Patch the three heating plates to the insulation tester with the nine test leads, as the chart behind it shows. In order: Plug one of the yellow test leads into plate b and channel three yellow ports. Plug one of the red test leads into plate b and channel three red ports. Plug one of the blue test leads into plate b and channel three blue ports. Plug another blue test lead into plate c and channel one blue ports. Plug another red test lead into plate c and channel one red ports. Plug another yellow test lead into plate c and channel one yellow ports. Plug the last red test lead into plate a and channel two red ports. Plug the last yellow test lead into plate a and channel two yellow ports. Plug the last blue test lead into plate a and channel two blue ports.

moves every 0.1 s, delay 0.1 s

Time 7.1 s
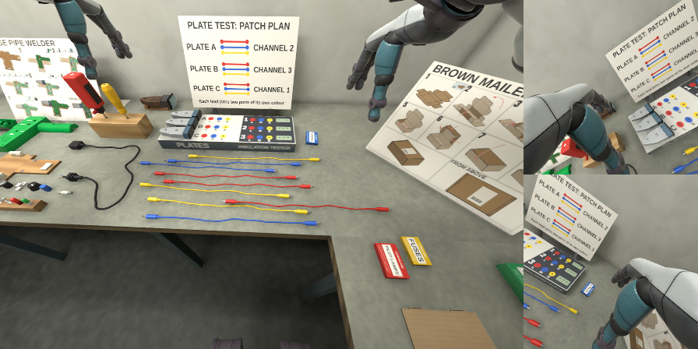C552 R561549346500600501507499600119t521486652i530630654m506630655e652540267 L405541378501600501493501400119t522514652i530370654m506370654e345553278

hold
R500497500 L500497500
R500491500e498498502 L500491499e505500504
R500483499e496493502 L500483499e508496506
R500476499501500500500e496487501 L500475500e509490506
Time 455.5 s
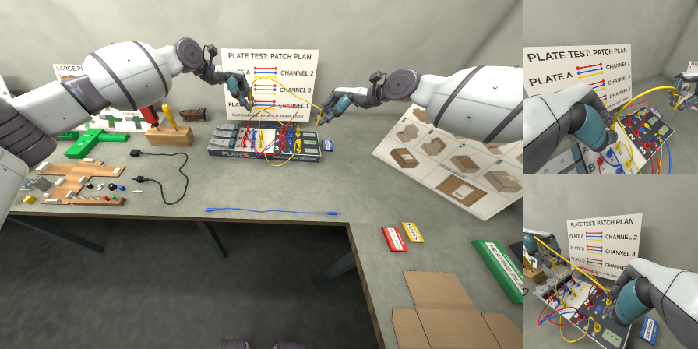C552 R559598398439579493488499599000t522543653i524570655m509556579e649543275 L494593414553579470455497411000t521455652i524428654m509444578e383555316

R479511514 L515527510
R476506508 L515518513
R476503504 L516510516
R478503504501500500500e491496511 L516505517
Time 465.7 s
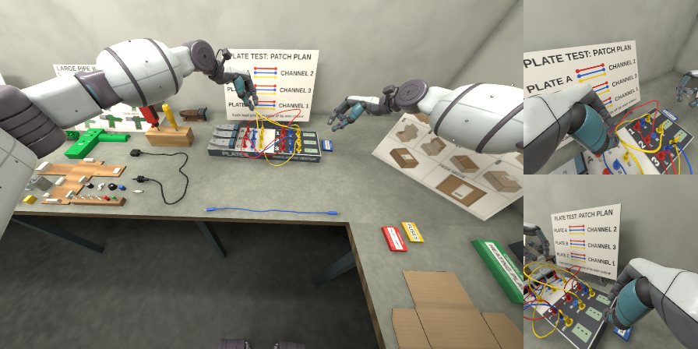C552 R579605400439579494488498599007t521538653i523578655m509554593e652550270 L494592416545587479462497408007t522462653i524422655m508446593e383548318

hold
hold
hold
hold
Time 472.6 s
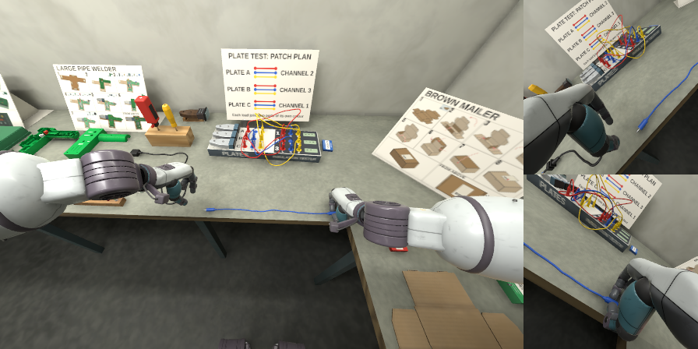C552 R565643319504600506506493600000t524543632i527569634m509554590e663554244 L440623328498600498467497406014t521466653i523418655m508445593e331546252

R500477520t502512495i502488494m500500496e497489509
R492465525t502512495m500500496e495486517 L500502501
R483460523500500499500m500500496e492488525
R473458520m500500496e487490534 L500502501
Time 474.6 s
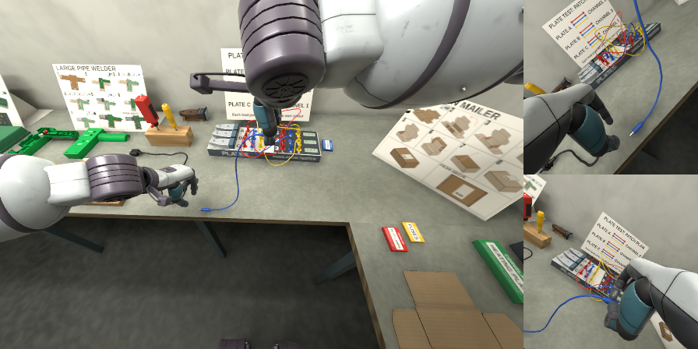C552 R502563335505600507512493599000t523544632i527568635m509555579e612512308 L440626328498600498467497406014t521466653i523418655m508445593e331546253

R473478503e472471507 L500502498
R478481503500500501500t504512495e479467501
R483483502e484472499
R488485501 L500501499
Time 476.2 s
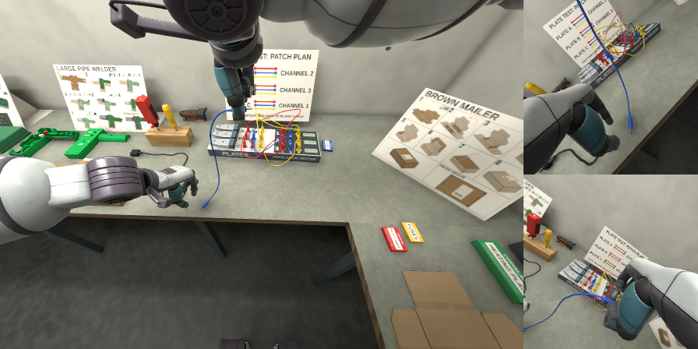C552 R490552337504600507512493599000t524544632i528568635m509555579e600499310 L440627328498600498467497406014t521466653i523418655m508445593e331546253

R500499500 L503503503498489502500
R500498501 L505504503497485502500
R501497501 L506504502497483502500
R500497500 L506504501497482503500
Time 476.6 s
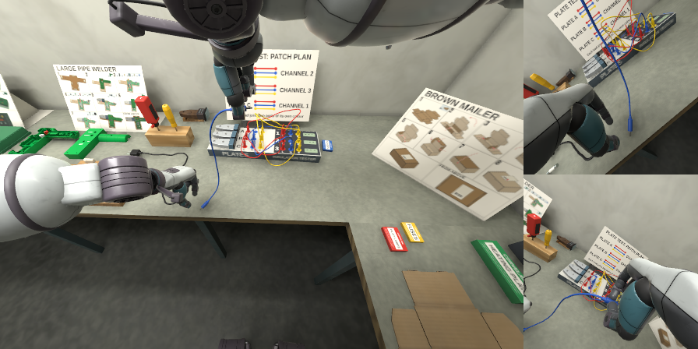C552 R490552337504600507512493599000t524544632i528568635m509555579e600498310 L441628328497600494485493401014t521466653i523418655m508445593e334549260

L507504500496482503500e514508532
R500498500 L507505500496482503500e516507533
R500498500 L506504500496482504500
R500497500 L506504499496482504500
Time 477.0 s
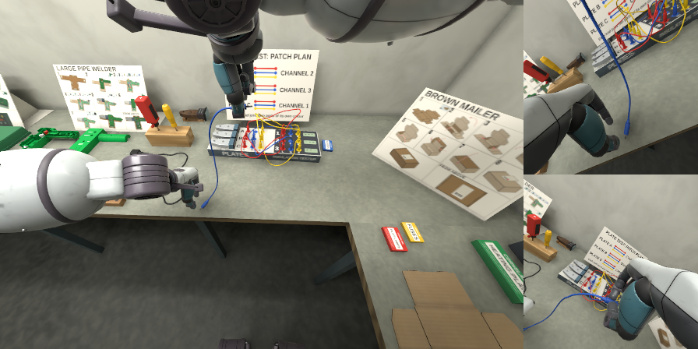C552 R490551337504600507512493599000t524544632i528568635m509555579e600498310 L444630328496599487510488401014t521466653i523418655m508445593e340552272

R500498500 L506505499496483503500
R500497500 L506505499497484503500
L507506499497486503500
R500498500 L511508500498490502500
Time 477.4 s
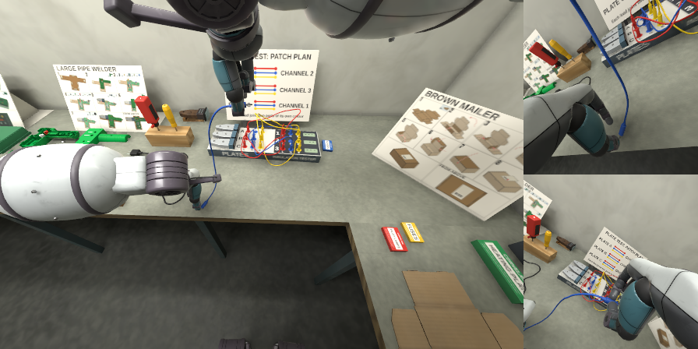C552 R490550337504600507512493599000t524544632i528568635m509555579e600497310 L446632327496598482532484407014t521466653i523418655m508445593e346557282

L513509500498494501500
L510506500499498501500
hold
R500499499
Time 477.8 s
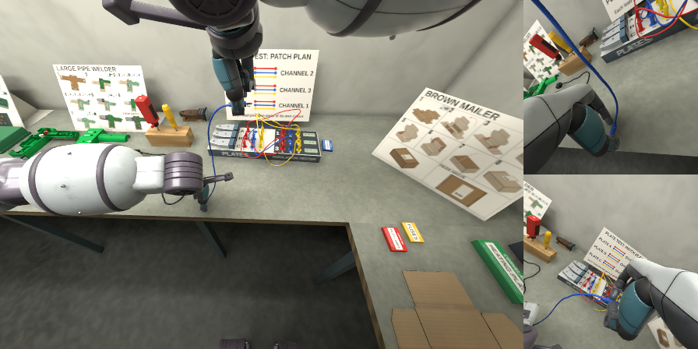C552 R490549337504600507512493599000t524544632i528568635m509555579e600497310 L450635327496598480537483409014t521466653i523418655m508445593e351560287

hold
hold
Rt504511496i503487492
L500501500t500497500i500503500
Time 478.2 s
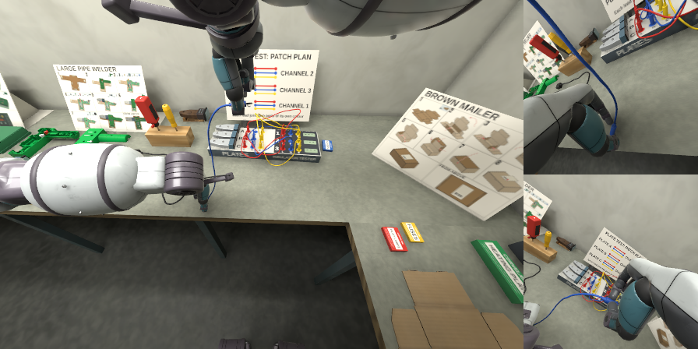C552 R490549337504600507512493599000t524544632i527568635m509555579e600497310 L450635327496598480537483409014t521466653i523418655m508445593e351560287

L500502501t500494500i501506500
L500504502i501506500
Lt500495500i501506500
Lt500496500i501506500
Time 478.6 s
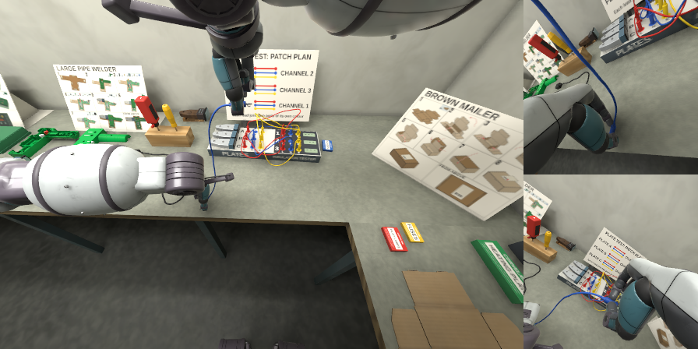C552 R490549337504600507512493599000t525543633i528568635m509555579e600497310 L450636328496598480537483409005t522460653i524424655m508445593e351560287

L500500500t500496500i501506500
Lt500495500i501506500e500495502
Lt500499499i500502499
Lt501493498i501507497m500500499
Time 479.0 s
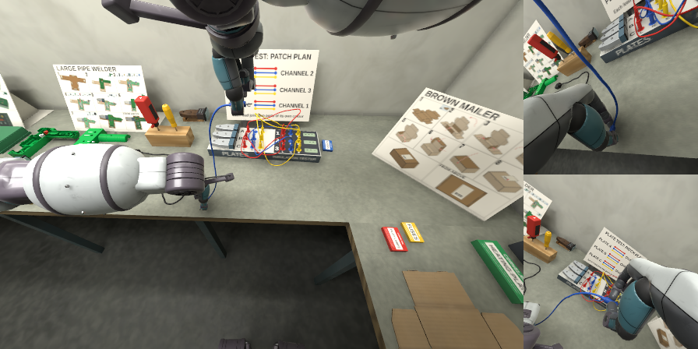C552 R490549337504600507512493599000t525543633i528568635m509555579e600497310 L450636328496598480537483409000t521458653i525429655m508445593e351559287

Lt501487496i502513495m500501496
Lt502483494i503516494
Lt502484495m500500496
Lm501500496
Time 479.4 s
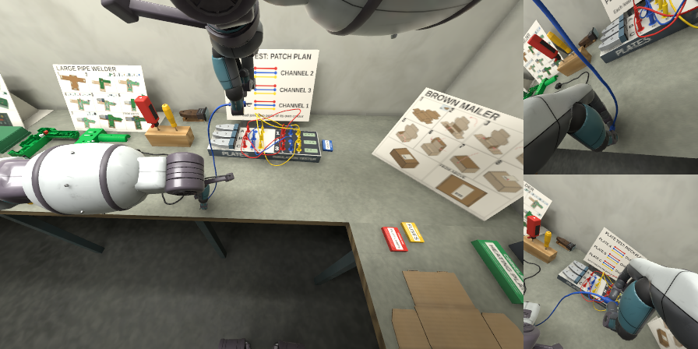C552 R490549337504600507512493599000t525543633i528568635m509555579e600497310 L450636328496598480537483409000t521456653i526430655m508446588e351559287

Lm501500496
Lm500500496
hold
Lm500500496
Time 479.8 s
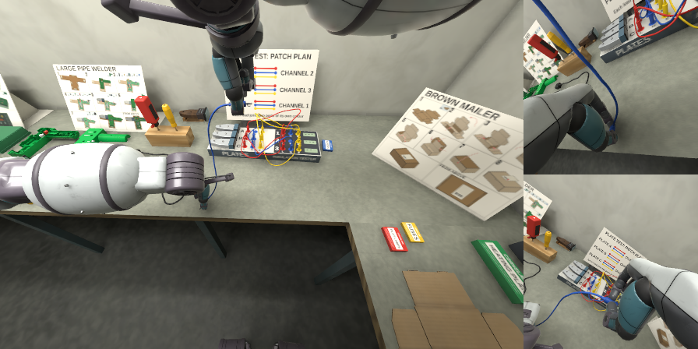C552 R490549337504600507512493599000t525543633i528568635m509555579e600497310 L450636328496598480537483409000t521456653i526430655m509446584e351559287

hold
Lt503485495m500499497
hold
hold
R509513501 L500488500m500499499
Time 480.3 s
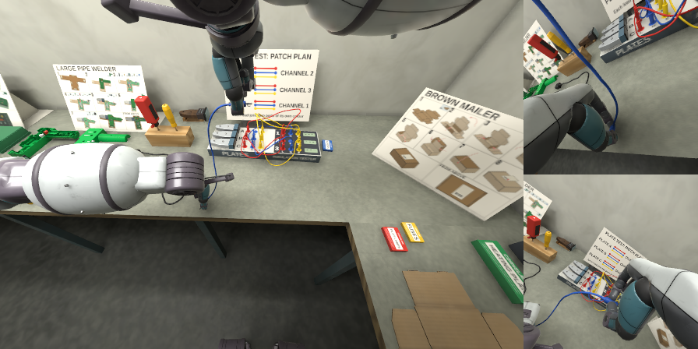C552 R490549337504600507512493599000t525543633i528568635m509555579e600497310 L450636328496598480537483409000t521456653i526430655m509445580e351559287

R519527503e519515496 L500476500
R529539504e529522493 L502466502501501499500
R533542503e531526491 L505465504501502498500
R534545503e533531490 L510468507501504494500
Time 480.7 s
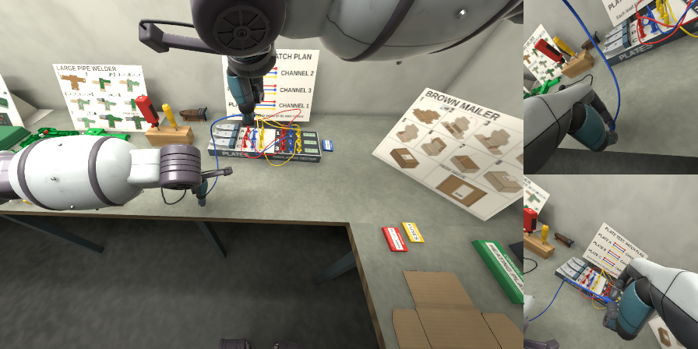C552 R498560338505600507512493599000t525543633i528568635m509555579e610505307 L450626328497598481536484408000t521456653i526430655m509444579e350554287

R533546503e533531488 L514473511502507491500
R533546504e531530486 L516478514503509489500t504485495
R533545504e531529484 L517482515504509489500
R533545504 L519483515505509488500
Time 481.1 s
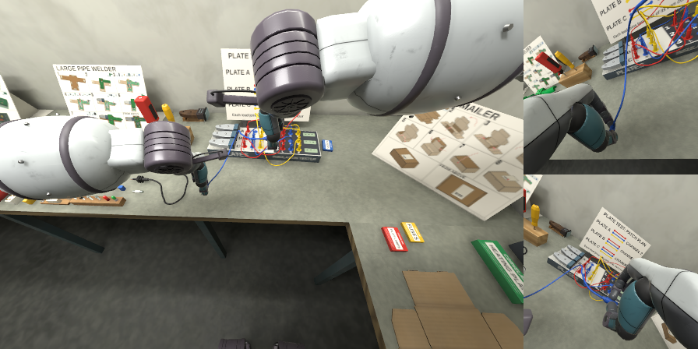C552 R512578339505600507512493599000t525543633i528568635m509555579e623517301 L457615332507598484525483405000t522456653i526430655m509444579e347550285

R533546503e532527480 L519485515504509488500
R533546503 L518485515504510487500
R533545504 L518485515504510487500
R533547503e527527477 L518487515504509487500
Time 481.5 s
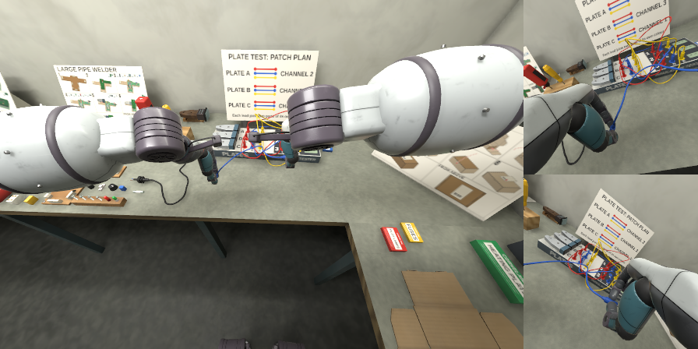C552 R527601341505600506512493599000t525543633i528567635m509555579e634530293 L466609339522597487507485401000t522456653i526430655m509444579e345550282

R533544504e525523476 L519485517505509487500
R533545504500500501500e525523474 L518485516504509487500
R533544504e522521474 L518484516505510487500
R534546503 L519486515504510487500
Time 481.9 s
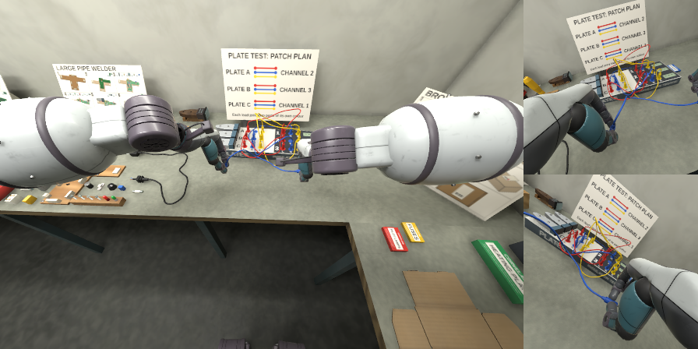C552 R540617342504600506512493599000t525543633i528567635m509555579e644538283 L474602345536592488492490401000t522456653i526430655m509444579e344550280

R533545503 L519486516504509487500
R529544503e513518480 L518486516504508488500
R522541503t502512495i503487491 L516488514504508489500
R513534502 L513490511503507490500
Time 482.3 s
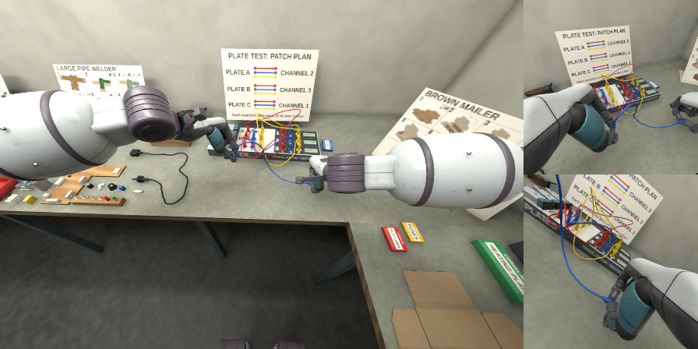C552 R552635343505600506512493599000t525543633i527568635m509555579e649545275 L482596351549586487479498402000t522456653i526430655m509444579e345551281

R505528500 L509493509502505492500
R501516500 L505496505501503495500t504484495i501515495
L502499502501501498500
hold
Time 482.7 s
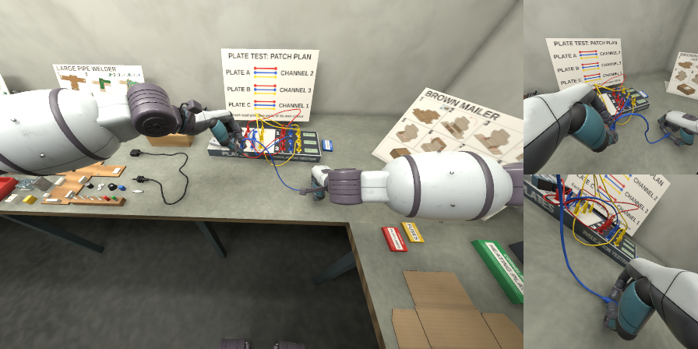C552 R553643343504600506512493599000t525543633i527568635m509555579e650549274 L485593353554583486474501403000t522456653i525430655m509444579e345552282

hold
hold
hold
Rt501510497i502489493
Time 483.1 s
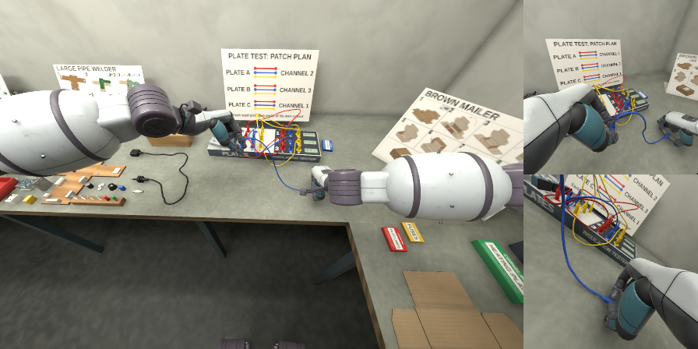C552 R553643343504600507512493599000t525543633i528568635m509555579e650549274 L485594353554583487474501403000t522456653i524430655m509444579e345552282

Rt501504499i501495497
Rt501500500i501500500
Rt500499500i500501500
hold
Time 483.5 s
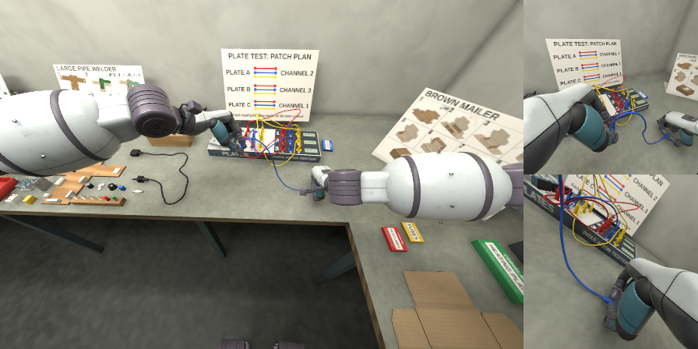C552 R553642343504600507512493599001t525541633i527569635m509555579e650549274 L485594353554583487474501403000t522456653i524430655m509444579e345552282

Rt500499499i499501499
Rt500498499i499502499
Rt500494501i499507500m500499503
Rt500492500i499510500m500500507
Rt500496500i499507500m500500507
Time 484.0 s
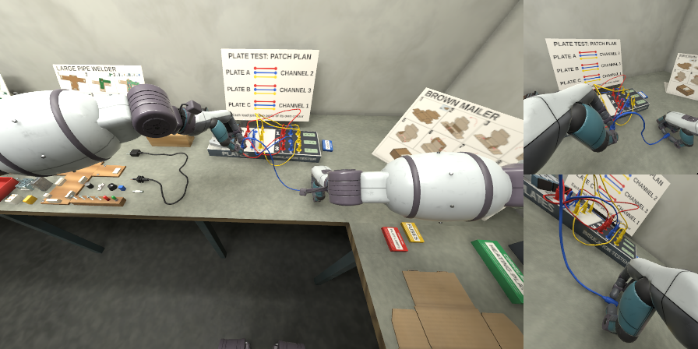C552 R553643343504600507512493599009t524536633i526576635m509555582e650549274 L485594353554583487474501403000t522456653i524430655m509444579e345552282

R500499500t500498500m500500508
R507489499m500500507
R516476499t500500501m500500506e513483483
R522469498t500502500
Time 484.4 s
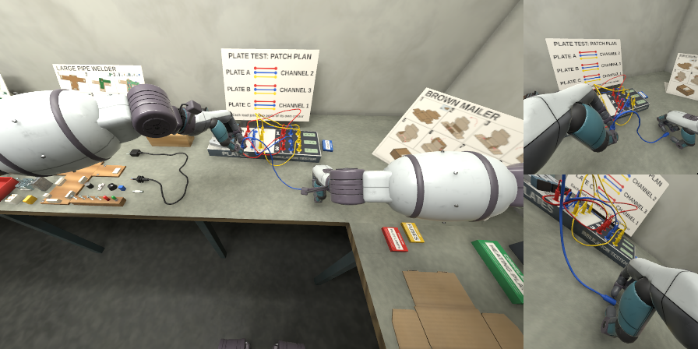C552 R556638342504600507512493599012t524535633i526579635m509555591e652547270 L485594353554583487474501403000t522456653i524430655m509444579e346552281

R521470498
R513481498t500502500
hold
hold
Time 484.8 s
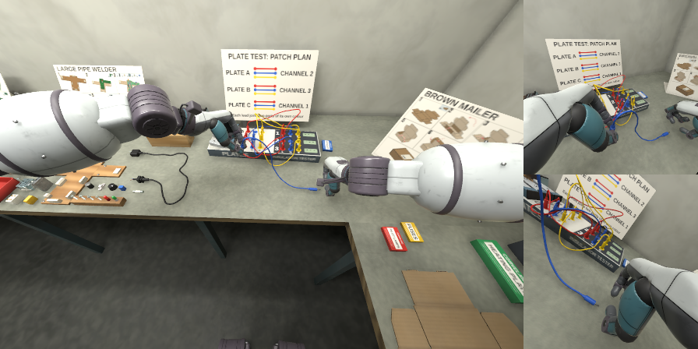C552 R562630342504600507512493599010t524537633i526579635m509555593e656542264 L485594353554583487474501403000t522456653i524430655m509444579e345552282

hold
hold
hold
hold
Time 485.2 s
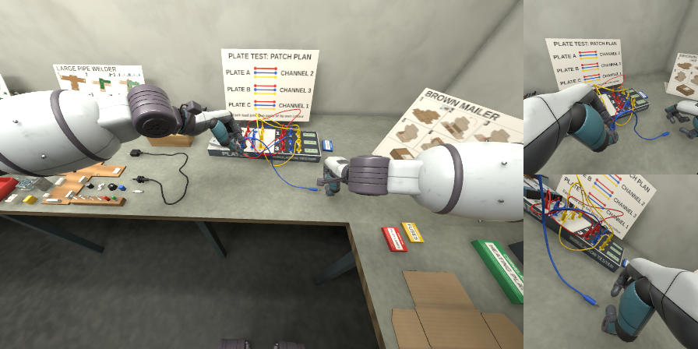C552 R562630342504600507512493599010t524537633i526579635m509555593e656542264 L485594353554583487474501403000t522456653i524430655m509444579e345552282

Rt500498503i499504505
Rt500487514i497517516
Rt501472520i496535519
Rt499458514i497540510
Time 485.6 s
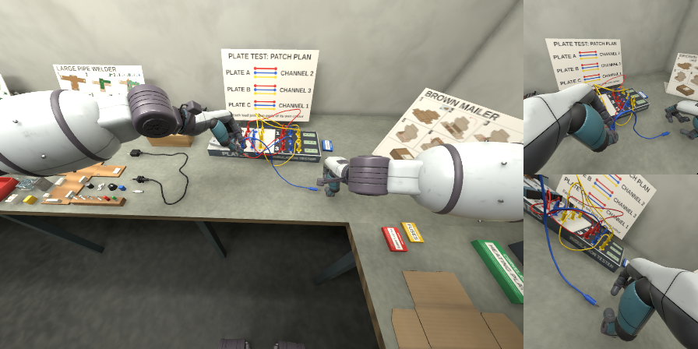C552 R562630342504600507512493599046t525515652i522609655m509555593e656542264 L485594353554583487474501403000t522456653i524430655m509444579e345552282

Rt498467505i499530500
Rt497479499i500514498
Rt498491498
hold
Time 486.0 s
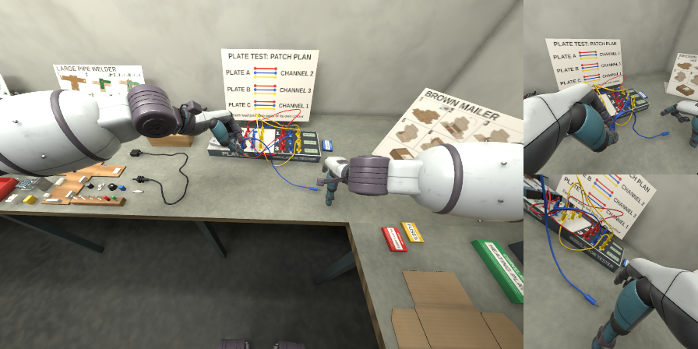C552 R562630342504600507512493599085t522487652i521630653m509555593e656542264 L485594353554583487474501403000t522456653i524430655m509444579e345552282

hold
hold
Lt503485495i503516494
hold
R501500500t500508501i500497501 L502498500
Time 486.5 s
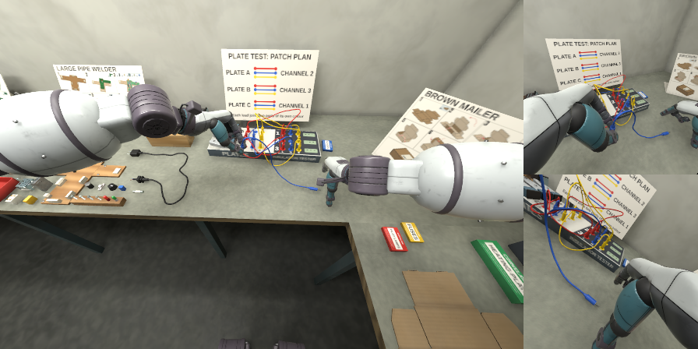C552 R562630342504600507512493599086t522486652i521630653m509555593e656542264 L485594353554583487474501403000t522456653i525430655m509444579e345552282

R502499501499499500500t500511502i500494502 L505495500
R502499501t500512501i500491502 L508492501
R502499502499498500500t500511500i500490501 L510489501
R503499501499497500500t500510500i500490500 L512488501
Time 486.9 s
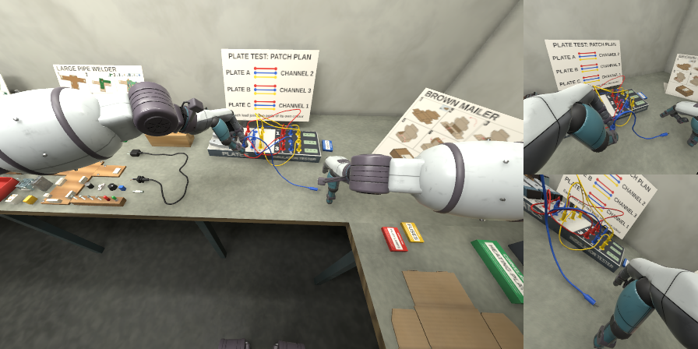C552 R562630342504600506510494599066t522500653i522619655m509555593e657542263 L488591353554583487474501403000t522456653i525430655m509444579e347552284

R503498502499497501500t500510500i500491500 L513486501e507494512
R503498502499497501500t500510500i500490500 L514485500
R503498502499497501500t500511500i500490500 L515484500
R504498502498497500500t500510500i500490500 L515485501
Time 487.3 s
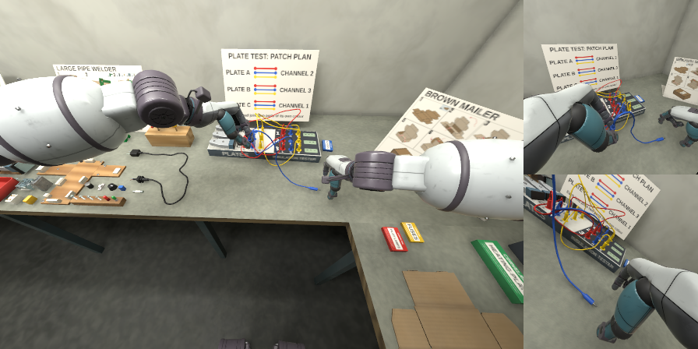C552 R563629343504600504506495600049t522511653i522608655m509555593e658541261 L493586353554583487474501403000t522456653i525430655m509444579e350550289

R504498502498497500500t500509500i500490500 L516484501
R504498502499497501500t500508500i500490500 L515484501
R504498502499497501500t499508500i500490500 L515484501
R504497502498496501500t500509500i501490500 L515485501
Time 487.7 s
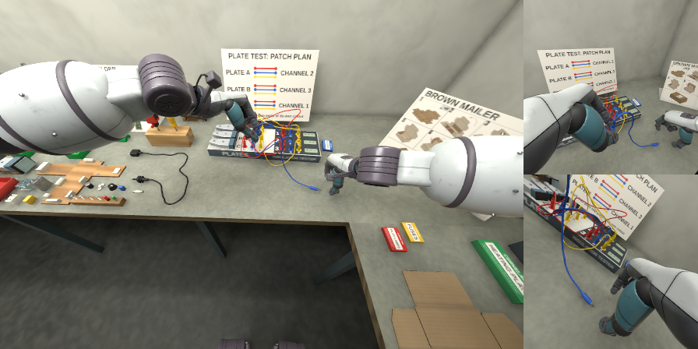C552 R565629343503600502502497600032t522523653i522595655m509555593e659540258 L499580353554583487474501403000t522456653i525430655m509444579e355548294

R504497502t500509500 L515484501
R504498502499497501500t500503500i501493500 L515484500e510491513
R503499502499497501500t500504500e502493497 L515484500
R503499501499497500500t500504499i500494499e501495498 L515484500
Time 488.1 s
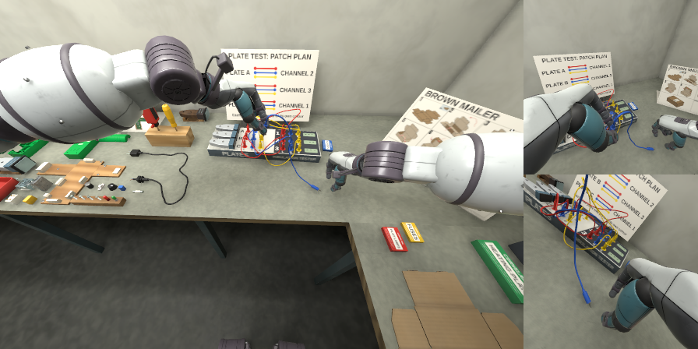C552 R566628344502600501498499600018t521531654i523585655m509555593e660538256 L505573353554583487474501403000t522456653i525430655m509444579e359545300

R502498501499497500500t500501500i500499500 L515485501
R502498501498498500500t500501500 L514486501
R503499502499498501500i500501500 L513488501
R502499502499498501500 L511488501
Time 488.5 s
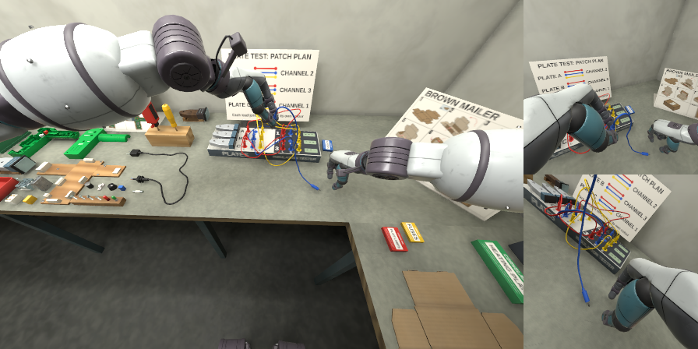C552 R567627344502600499494501600015t521533653i523583655m509555593e660537256 L511567353554583486474501403000t522456653i525430655m509444579e364543304

R502500501499498500500 L509490500
R502499501 L508491500
R502499500499499500500 L507493500
L505494501
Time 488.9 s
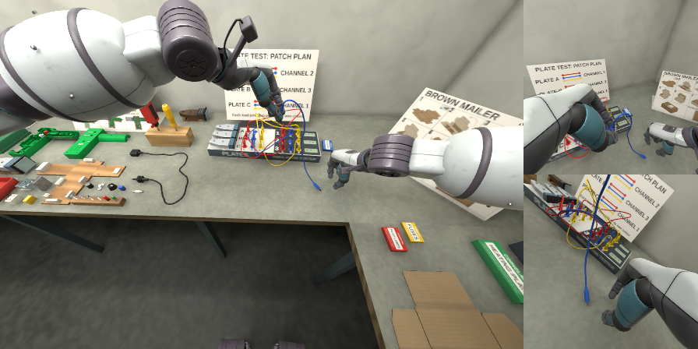C552 R568627345502600498492502600015t521534653i523582655m509555593e660537255 L514563353554583486474501403000t522456653i525430655m509444579e367542307

R500499500500499500500
L501499500
hold
R500500500
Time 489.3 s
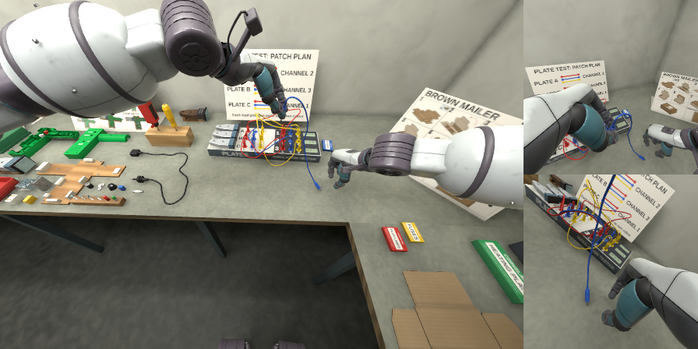C552 R568626345502600498491503600015t521534653i523582655m509555593e660537255 L515562353554583487474501403000t522456653i525430655m509444579e368541308

hold
hold
hold
hold
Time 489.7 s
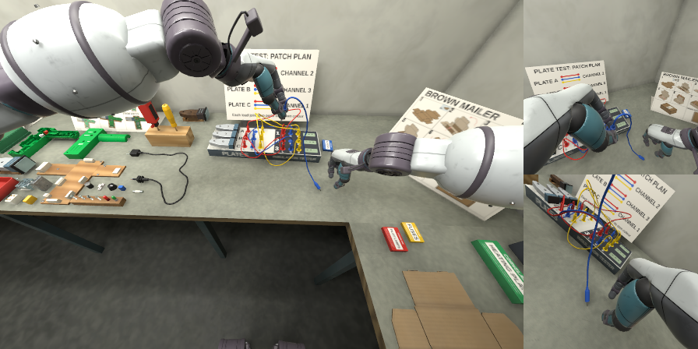C552 R568626345502600498491503600015t521534653i523582655m509555593e660537255 L515562353554583487474501403000t522456653i525430655m509444579e368541308

hold
R497502500499505500500
R494503500498510499500 L500499500
R491505500497514498500
R490505500496516497500e484498530 L499498501
